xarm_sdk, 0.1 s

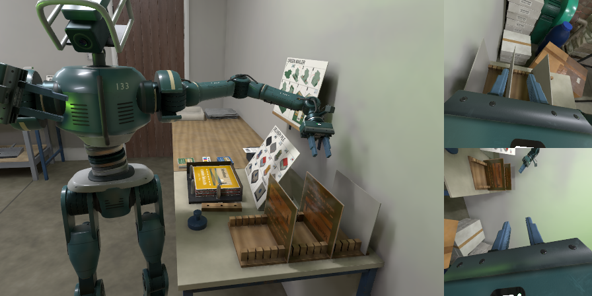R 384 -73 521, 13 94 -30, -16 32 93, 33. L 314 693 315, 73 -25 -63, -25 -96 8, 40. Base. Camera 1030 38 651, -87 34 -34, 35 93 4
right.set_servo_cartesian([384.4, -73.1, 521.3, 107.9, 11.3, 175.8])
right.set_gripper_position(254)
left.set_servo_cartesian([314.3, 693.2, 314.7, 172.9, -50.3, -9.3])
left.set_gripper_position(310)
base.move(0.0, 0.0, 0.0)

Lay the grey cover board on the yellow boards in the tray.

right.set_servo_cartesian([384.5, -73.0, 521.2, 107.9, 11.3, 175.7])
left.set_servo_cartesian([318.2, 733.9, 309.8, 183.0, -50.1, -13.1])
base.move(-0.1, -0.2, 0.0)
